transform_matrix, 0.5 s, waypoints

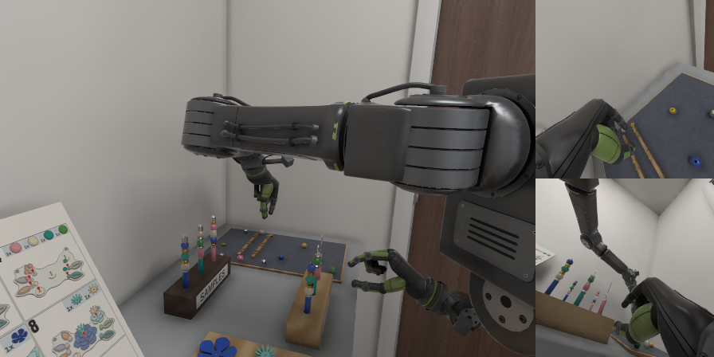R 315 137 60, 41 87 -26, 27 16 95, 15, tips 15 26 125, 15 68 125, 7 43 74, -10 40 66, -22 39 60. L 608 265 108, -1 0 -100, -79 61 1, 13, tips 15 -27 125, 15 -66 125, 6 -43 74, -10 -40 66, -21 -39 59. Base. Camera -271 478 404, 95 -23 -21, -22 -97 3
right matrix: -0.870 0.269 0.412 0.315 0.462 0.156 0.873 0.137 0.171 0.950 -0.260 0.060; gripper: 0.015; thumb: 0.015 0.026 0.125; index: 0.015 0.068 0.125; middle: 0.007 0.043 0.074; ring: -0.010 0.040 0.066; little: -0.022 0.039 0.060
left matrix: -0.609 -0.793 -0.013 0.608 -0.793 0.609 0.004 0.265 0.005 0.013 -1.000 0.108; gripper: 0.013; thumb: 0.015 -0.027 0.125; index: 0.015 -0.066 0.125; middle: 0.006 -0.043 0.074; ring: -0.010 -0.040 0.066; little: -0.021 -0.039 0.059
base: 0.000 0.000 0.000

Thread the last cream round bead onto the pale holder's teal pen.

right matrix: -0.871 0.269 0.412 0.315 0.461 0.155 0.874 0.137 0.171 0.950 -0.259 0.060; index: 0.015 0.068 0.126; little: -0.021 0.039 0.060
left matrix: -0.045 -0.999 -0.010 0.679 -0.999 0.045 0.009 0.267 -0.008 0.010 -1.000 0.060; index: 0.015 -0.067 0.125; middle: 0.006 -0.043 0.075
